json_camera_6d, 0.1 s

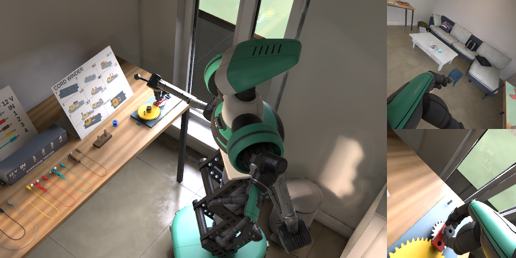R -181 -167 2296, -9 69 72, 39 -64 66, 17, tips 15 30 124, 24 61 125, 6 63 125, -10 42 56, -22 41 51. L 77 257 1214, -87 42 24, -24 -81 54, 96, tips 15 12 123, 21 -106 124, 4 -106 125, -13 -107 122, -28 -104 102. Base. Camera 1613, 8 -69 -72
{"right": {"position": [-0.181, -0.167, 2.296], "rotation": [-0.918, -0.337, 0.210, 0.387, -0.641, 0.663], "gripper": 0.017, "thumb": [0.015, 0.030, 0.124], "index": [0.024, 0.061, 0.125], "middle": [0.006, 0.063, 0.125], "ring": [-0.010, 0.042, 0.056], "little": [-0.022, 0.041, 0.051]}, "left": {"position": [0.077, 0.257, 1.214], "rotation": [-0.422, -0.410, -0.809, -0.245, -0.807, 0.537], "gripper": 0.096, "thumb": [0.015, 0.012, 0.123], "index": [0.021, -0.106, 0.124], "middle": [0.004, -0.106, 0.125], "ring": [-0.013, -0.107, 0.122], "little": [-0.028, -0.104, 0.102]}, "base": [0.000, 0.000, 0.000]}

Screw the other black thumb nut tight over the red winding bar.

{"right": {"position": [-0.180, -0.167, 2.297], "rotation": [-0.788, -0.483, 0.381, 0.611, -0.536, 0.583], "gripper": 0.002, "thumb": [0.016, 0.044, 0.120], "index": [0.022, 0.056, 0.123], "middle": [0.006, 0.055, 0.122], "ring": [-0.010, 0.043, 0.056], "little": [-0.021, 0.041, 0.051]}, "left": {"position": [0.078, 0.257, 1.214], "rotation": [-0.421, -0.411, -0.809, -0.244, -0.807, 0.537], "gripper": 0.096, "thumb": [0.015, 0.012, 0.123], "index": [0.021, -0.106, 0.124], "middle": [0.004, -0.106, 0.125], "ring": [-0.013, -0.107, 0.122], "little": [-0.028, -0.104, 0.102]}, "base": [0.000, 0.000, 0.000]}
